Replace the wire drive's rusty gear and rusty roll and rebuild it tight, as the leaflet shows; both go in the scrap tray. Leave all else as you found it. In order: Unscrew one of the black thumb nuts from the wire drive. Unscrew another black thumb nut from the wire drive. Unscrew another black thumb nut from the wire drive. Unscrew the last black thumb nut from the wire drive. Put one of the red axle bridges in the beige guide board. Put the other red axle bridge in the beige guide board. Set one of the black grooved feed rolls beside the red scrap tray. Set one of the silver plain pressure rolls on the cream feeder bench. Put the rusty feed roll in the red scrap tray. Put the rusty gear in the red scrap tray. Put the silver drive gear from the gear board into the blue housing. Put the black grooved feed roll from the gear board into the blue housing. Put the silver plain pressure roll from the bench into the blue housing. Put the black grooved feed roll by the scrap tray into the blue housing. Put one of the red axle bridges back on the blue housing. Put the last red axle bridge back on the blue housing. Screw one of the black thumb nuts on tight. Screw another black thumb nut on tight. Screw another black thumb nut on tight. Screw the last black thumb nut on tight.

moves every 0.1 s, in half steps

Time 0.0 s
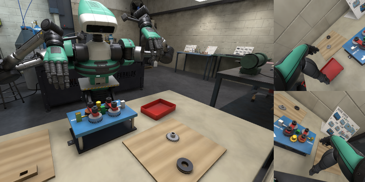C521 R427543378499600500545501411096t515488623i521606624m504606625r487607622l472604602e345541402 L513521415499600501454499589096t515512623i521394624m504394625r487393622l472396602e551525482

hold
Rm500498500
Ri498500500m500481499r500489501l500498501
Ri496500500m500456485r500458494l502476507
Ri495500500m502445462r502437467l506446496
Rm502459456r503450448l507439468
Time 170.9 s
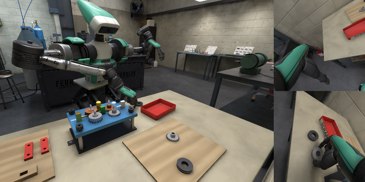C521 R491593420500600500600500506028t515517624i516575625m506545562r490542556l478541551e394519383 L533534503500600500417500556096t515512623i521394624m504394625r487393622l472396602e521523594

Rt500499500i500501500
R500498498t500499500i500501500
Rt500498500i500502500
R500494500t500498500i500502500
R500488500t500495500i500504500m500500502r500499501l500499501
R498476500500498500500t500497500m500499506r500497503l501498503
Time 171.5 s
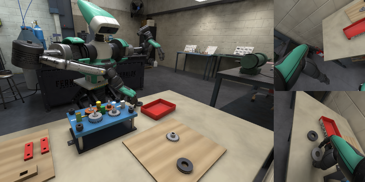C521 R491592420500600500600500506033t515514625i516579626m506545562r490542556l478541551e394518383 L533534503500600500417500556096t515512623i521394624m504394625r487393622l472396602e521523594

R498452498500494500500m500498507r500499506l500498505
R498428496500490500500m500499507r500499505
R490410487500486500500i499501500m500500506
R483400478500484500500r500500502l501500502
R472402463500482502500r500500502
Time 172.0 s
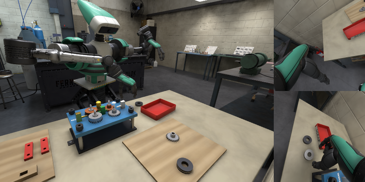C521 R489573417501600500599499516036t515511625i515582626m506543573r490540563l478539556e386516384 L533534503500600500417500556096t515512623i521394624m504394625r487393622l472396602e521523594

R462412450500482502500r500500502l501500502
R452434433500482500500m500500501r500500502l500500502
R443458420500482502500r500500502
R438482410500482502500
R435496409500482502500l500500501
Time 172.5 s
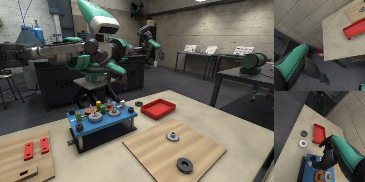C521 R476557399501600500595499532037t515511625i515582626m506543574r490540566l479539559e371522389 L533534503500600500417500556096t515512623i521394624m504394625r487393622l472396602e521523594

R433504407500484502500
R433506407500484502500
R433506409500482502500
R438506412500484502500
R450506429500488502500
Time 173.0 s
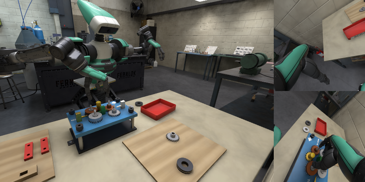C521 R458558376501600501589499546037t515511625i515582626m506543574r490540566l479539560e363526393 L533534503500600500417500556096t515512623i521394624m504394625r487393622l472396602e521523594

R462504448498490502500e500506502
R481502472e502504500
Re502502500
R500498500
hold
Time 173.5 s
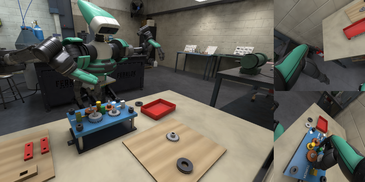C521 R453559369501600500586499550037t515511625i515582626m506543574r490540566l479539560e363527393 L533534503500600500417500555096t515512623i521394624m504394625r487393622l472396602e521523594

R498502500
R500516498
R500532498
R498542500
R498542500
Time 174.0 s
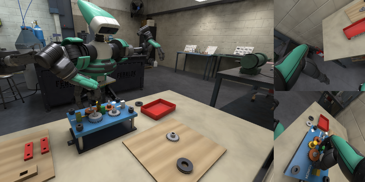C521 R453565369500600500586500550037t515511625i515582626m506543574r490540566l479539560e363528394 L533534503500600500417500556096t515512623i521394624m504394625r487393622l472396602e521523594

R500532500
R500522500
R500512502
hold
hold
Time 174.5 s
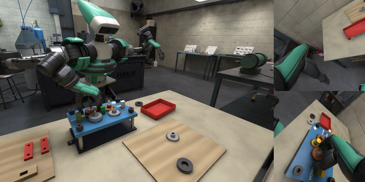C521 R453570369500600500587500550037t515511625i515582626m506543574r490540566l479539560e362528394 L533534503500600500417500556096t515512623i521394624m504394625r487393622l472396602e521523594

hold
Rt500504500i500495500
hold
Rt500504500i500495500
Rt500504500i500494500
Rt500504500i500499500
Rt500504500
Rt500505499i501493499m500500499r500500499l500500499
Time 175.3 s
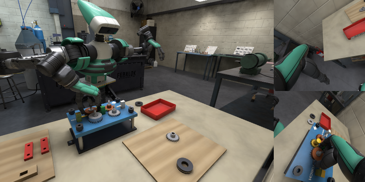C521 R453570369500600500587500550029t515516625i515578626m506543574r490540566l479539560e362528394 L533534503500600500417500556096t515512623i521394624m504394625r487393622l472396602e521523594

Rt501511498i502485498m500500497r500500497l501500497
Rt501516497i502480496
Rm500500497r500500497l501501497
Rt501518497i502481496m500500497r500500497l501500497
Rm500500497r500500497l500500498
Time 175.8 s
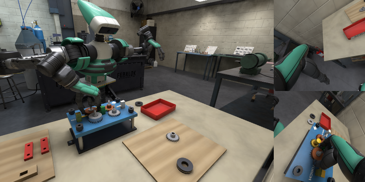C521 R453570369500600500587500550027t515517624i515575625m506543570r490540561l479539555e362528394 L533534503500600500417500556096t515512623i521394624m504394625r487393622l472396602e521523594

R498494498502500500500m500500497r500500497l500500498
R498482500
R500464500m500500497r500501497l500501498
R500452500
R500448500m500500497l500501498
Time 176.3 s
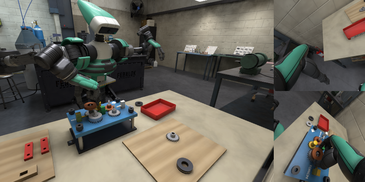C521 R453563369501600501587499550027t515518625i515575625m506543566r491541558l479540553e363528394 L533534503500600500417500556096t515512623i521394624m504394625r487393622l472396602e521523594

R500460500r499501499
R500480500
Rm500501498r500501499l500501499
hold
hold
Rm500501500r499502499 B503500503
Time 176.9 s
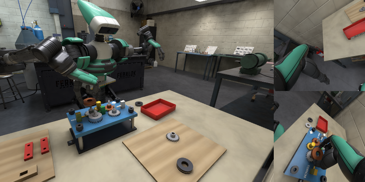C521 R453559369500600501587499550027t515518625i515575625m506544563r490542556l478542551e363527393 L533534503500600500417500556096t515512623i521394624m504394625r487393622l472396602e521523594

B510500510
B519500519
B525499524
B524499522
B517500516
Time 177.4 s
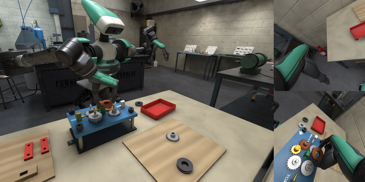C521 R471559365500600501583499556028t515518625i515575625m506545563r490543556l478542551e379527384 L542535504500600500413500550096t515512623i521394624m504394625r487393622l472396602e523523594

hold
hold
hold
R498498500
hold
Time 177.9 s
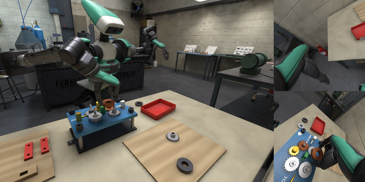C521 R473559366501600501582499557028t515518625i515575625m506545563r490543556l478542551e382527383 L542534506500600500413500549096t515512623i521394624m504394625r487393622l472396602e523523595

hold
hold
hold
hold
hold
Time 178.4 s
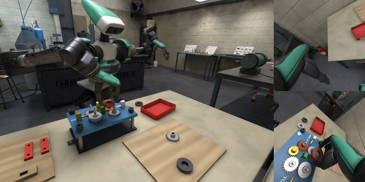C521 R473559365500600501582499557028t515518625i515575625m506545563r490543556l478542551e382527383 L543534506500600500413500549096t515512623i521394624m504394625r487393622l472396602e523523595

R520498516
R540496534500498500500
R560494552498496500500
R574494564498494500500
R582494571500494500500t503518496
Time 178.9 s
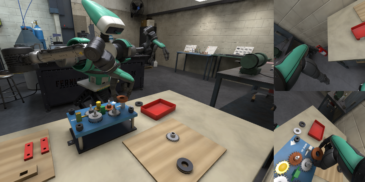C521 R487558377500600500581500559028t515518625i515575625m506545563r490543556l478542551e389523380 L543534505500600500413500549096t515512623i521394624m504394625r487393622l472396602e523523595

R585498573
R582506571500496498500
R582512571500494498500e569472486
R580522569500494498500e575474488
R580530567500496498500e578478491
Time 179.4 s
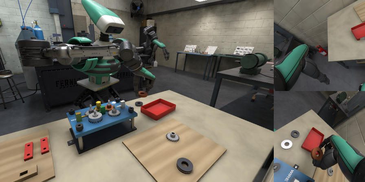C521 R509561396500600500578500563028t517518624i515575625m506545563r490543556l478542551e408516375 L543534505500600500413500549096t515512623i521394624m504394625r487393622l472396602e523522595

R578542566500496498500t500518497e580486497
R578542566500496498500e583488503
R578542566500496498500e587492508
R576542564500496498500e586500512
R567538557500496498500e578506515
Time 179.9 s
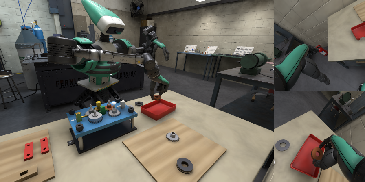C521 R528572412500600500575500566028t516517624i515575625m506545563r490543556l478542551e431513377 L543534505500600500413500549096t515512623i521394624m504394625r487393622l472396602e523523595

R554534546500496498500e566506517
R533532526e542508511
R513530509e517508504
R502518500
hold
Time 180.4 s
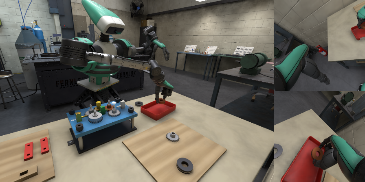C521 R536580418500600500574500567028t516517624i515575625m506545563r490543556l478542551e441515379 L543534505500600500413500549096t515512623i521394624m504394625r487393622l472396602e523523595

hold
hold
R502516500
R504534502
R502548502
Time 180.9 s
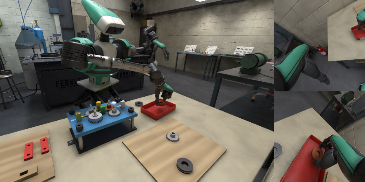C521 R537585418500600500574500567028t516517624i515575625m506545563r490543556l478542551e442517379 L543534505500600500413500549096t515512623i521394624m504394625r487393622l472396602e523523595

R500548500
R498538500
R498524502
R500510502
R500502500
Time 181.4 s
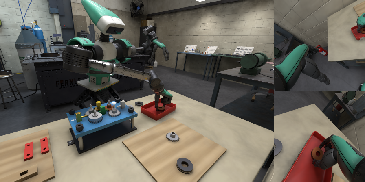C521 R536592418500600500574500567028t516517625i515575625m506545563r490543556l478542551e443521379 L543534505500600500413500549096t515512623i521394624m504394625r487393622l472396602e523523595

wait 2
Rt500509499i501491499
R500500500t500501500i500499500
Rt500499500i500501500
R500498500t500499500i500502500
R500496500t500498500i500502500
R500494500t500498500i500503500
R500484500t500495500i500505500m500499504r500498504l500499503e498488500
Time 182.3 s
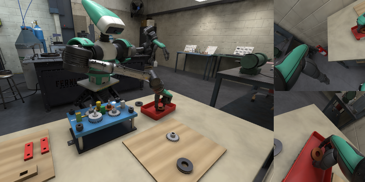C521 R536592418500600500574500567033t516514625i515578625m506545563r490543556l478542551e443521379 L543534505500600500413500549096t515512623i521394624m504394625r487393622l472396602e523523595

R500472500t500497500m500498507r500499503e496480500
R500458500m500498507r500498507l501498506
R500452500m500500506r500500504l500499503
R500454500m500500505r500500504l500500503
R500462500r500500502l500500502
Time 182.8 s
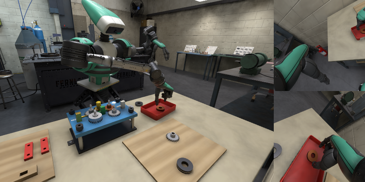C521 R537581418501600500574500567037t516511625i515582625m506543572r490541563l478540557e442516379 L543534505500600500413500549096t515512623i521394624m504394625r487393622l472396602e523523595

R498478500r500500502
Rt499501500
R500498500r500500501l501500501
Rr500499501
R498498498t500502500i500497500r500499502l501499501
R483490490t500507500i500492500r500499501
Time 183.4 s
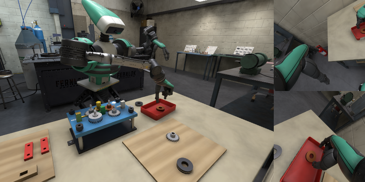C521 R536579418500600500574500567036t515512625i515582625m506543574r490541566l479539559e441515379 L543534505500600500413500549096t515512623i521394624m504394625r487393622l472396602e523523595

R461478478t500511500i500488500
R438466467t500503500i500499500e434490483
R423458456502502500500t501505499i501494499m500500499r500500499e416494483
R416452451t500501500i500497500m500501500r501500500e406500486
R414452449t500504500i500495500r500500501e404504491
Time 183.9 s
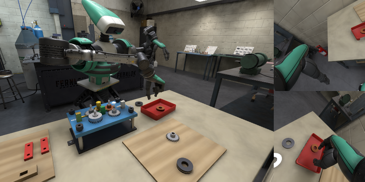C521 R520570409501600500575499566021t515521624i515571625m506543573r490540566l479539559e422514375 L543534505500600500413500549096t515512623i521394624m504394625r487393622l472396602e523523595

R414454451500500502500t500502500i500499500m500500501r500500501e407510500
R414456451500502502500t501510498i501491498m500500499r500500498l500501499e410514506
R412460450t500502500i500498500m499500500r500500499l500501500
R408470448t500506499i500493499m500500499r500500499l500500499
R405482446t499497501i499504501m500500501r500500501l500500501
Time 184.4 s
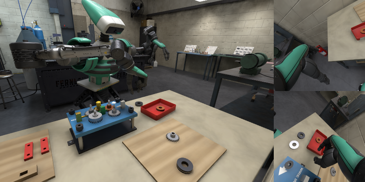C521 R497559396502600501576498565013t516527624i516566625m506544573r490540565l479539559e397519377 L543534505500600500413500549096t515512623i521394624m504394625r487393622l472396602e523523595

R405492444500502502500
R407500446
R412504448
R427504458
R448504470
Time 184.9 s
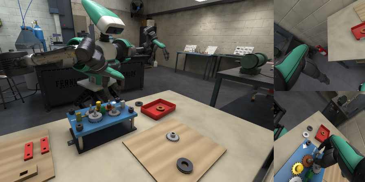C521 R475559383502600501576498565017t515525625i515569625m506544574r490540566l479539560e378528385 L543534505500600500413500549096t515512623i521394624m504394625r487393622l472396602e523523595

R474502483
hold
R500500500500502502500
hold
hold
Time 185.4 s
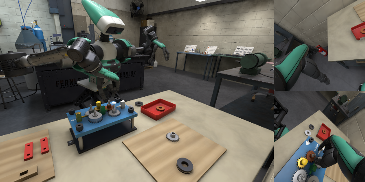C521 R470559380501600501577499564017t515525625i515569625m506544574r490540566l479539560e377529386 L543534505500600500413500549096t515512623i521394624m504394625r487393622l472396602e523523595

R498514500e500506502
R500532500498500500500e498508502
R500540500e496510504
R500542500
R500532500
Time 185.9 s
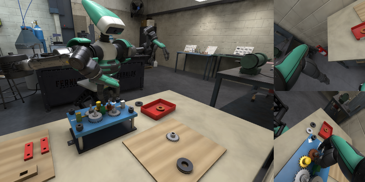C521 R470567380501600500577500564017t515525625i515569625m506544574r490540566l479539560e376531387 L543534505500600500413500549096t515512623i521394624m504394625r487393622l472396602e524523595

R498522500
R498510500
hold
R500500500
hold
Rt500504500i500497500
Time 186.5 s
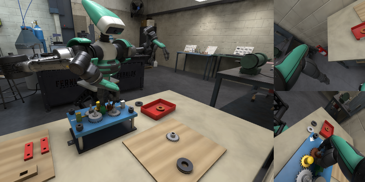C521 R470570380501600500577500564017t515525625i515569625m506544574r490540566l479539560e375531387 L543534505500600500413500549096t515512623i521394624m504394625r487393622l472396602e524523595

Rt500506500i500495500
Rt500506500i500495500
Rt500505500i500495500
Rt500505500i501495500
Rt500505500i500496500
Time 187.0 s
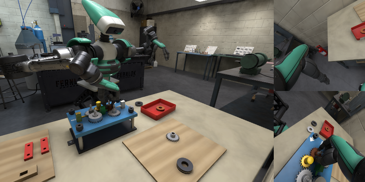C521 R470570380501600500577500564007t515531625i515563626m506544574r490540566l479539560e375531387 L543534505500600500413500549096t515512623i521394624m504394625r487393622l472396602e524523595

Rt500506498i501494498m500500499l500500499
Rt501512496i502487496m500500497r500500497l500500497
Rt502517493i503482493l501500497
Rt502516494i503483494m500500497r500500497
Rt502517494i503482494m500500497r500500497l501501498
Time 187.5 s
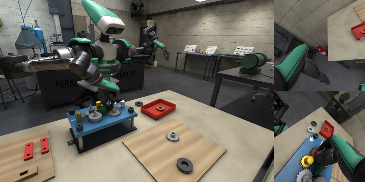C521 R470570380501600500577500564005t515533624i516561625m506544571r490540563l479539557e375531387 L543534505500600500413500549096t515512623i521394624m504394625r487393622l472396602e524523595

Rm500500497l501500498
Rm500500497r500500497l500500498
Rm500500497r500500497l500500498
R500496500
R500492500m500500497r500501497l500501498
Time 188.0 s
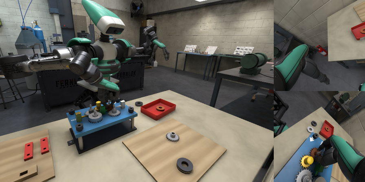C521 R470570380501600500577500564005t515533624i516561626m507544566r490540559l479540553e375531387 L543534505500600500413500549096t515512623i521394624m504394625r487393622l472396602e524523595

R500478500
R498466500m500500497l500501498
R498458500m500501498r499501499
R500454500
R500456500
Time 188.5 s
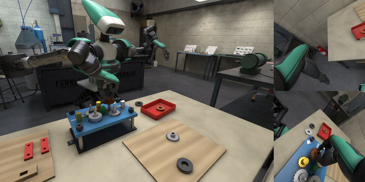C521 R470560380501600500577499564005t515533624i516561626m507545563r490541556l478541551e376530386 L543534505500600500413500549096t515512623i521394624m504394625r487393622l472396602e524523595

R500464500r500502499l500501500
R500480500
hold
hold
R521498512500498500500
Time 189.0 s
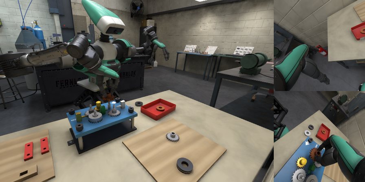C521 R470557380501600500577499564006t515533624i516561626m507545563r490543556l478542551e377529386 L543534505500600500413500549096t515512623i521394624m504394625r487393622l472396602e524523595

R547496525
R573494538500498502500
R590494546
R598500551500498500500
R600508551e582462475
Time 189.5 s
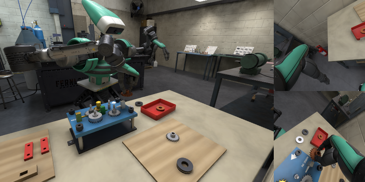C521 R492556391499600500575501566006t515533624i516561626m507545563r490543556l478542551e392522378 L543534505500600500413500549096t515512623i521394624m504394625r487393622l472396602e524523595

R596524550500498498500e582462481 Le498494502
R592538550
R588552547
R585558543502498498500
R579560539
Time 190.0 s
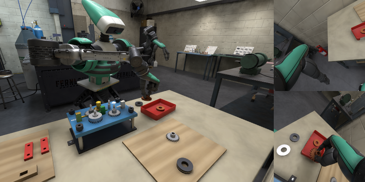C521 R514567403499600500574501567006t515533624i516561626m507545563r490543556l478542551e416515375 L543534505500600500413500549096t515512623i521394624m504394625r487393622l472396602e523523595

R572556536e579496505
R551544526e555498506
R528530515
R511516505
hold
